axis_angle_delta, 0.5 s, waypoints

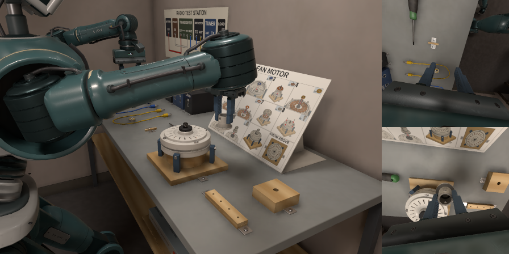R 507 -72 156, 1 0 -100, 32 -95 0, 31. L 354 328 201, -1 1 -100, -100 5 1, 46. Base. Camera 50 -731 436, 44 82 -36, 88 -47 0

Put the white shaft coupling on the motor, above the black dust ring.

right position: -5.8 6.7 2.3; rotation: -0.01 0.02 1.00 16.9; gripper: 0.0
left position: 0.0 0.0 0.0
base: 0.0 0.0 0.0
